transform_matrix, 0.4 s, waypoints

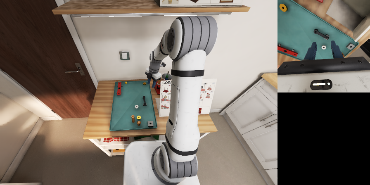R 558 31 1074, -4 5 -100, -80 -60 0, 40. Base. Head -2 50. Camera 1 147 1638, 65 -2 -76, -4 -100 0
matrix: 0.600 -0.799 -0.039 0.558 -0.797 -0.601 0.051 0.031 -0.064 0.001 -0.998 1.074; gripper: 0.040
base: 0.000 0.000 0.000
head: -0.037 0.867

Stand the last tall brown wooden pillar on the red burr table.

matrix: 0.849 -0.517 -0.114 0.442 -0.512 -0.856 0.068 0.115 -0.132 0.001 -0.991 1.028
